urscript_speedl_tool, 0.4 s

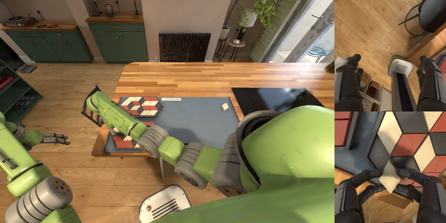R -302 660 364, 0 100 0, 50 0 -87, 27, tips 18 -22 131, 18 20 131, -18 20 131, -18 -22 131. L -543 554 197, 0 100 0, 75 0 67, 126, tips 18 74 147, 18 -74 147, -18 -74 147, -18 74 147. Base. Head -25 53. Camera 707, 0 80 61, 100 0 0

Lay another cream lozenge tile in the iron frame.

speedl(in_tool([0.006, -0.001, -0.002, 0.00, 0.00, 0.00]), a=5) # right
rq_move(231) # right
set_thumb([0.000, 0.000, 0.000]) # right
set_index([0.000, 0.000, 0.000]) # right
set_middle([0.000, 0.000, 0.000]) # right
set_ring([0.000, 0.000, 0.000]) # right
speedl(in_tool([0.000, 0.000, 0.000, 0.00, 0.00, 0.00]), a=5) # left
rq_move(0) # left
set_thumb([0.000, 0.000, 0.000]) # left
set_index([0.000, 0.000, 0.000]) # left
set_middle([0.000, 0.000, 0.000]) # left
set_ring([0.000, 0.000, 0.000]) # left
set_base([0.000, 0.000, 0.000])
set_head([0.00, 0.00])
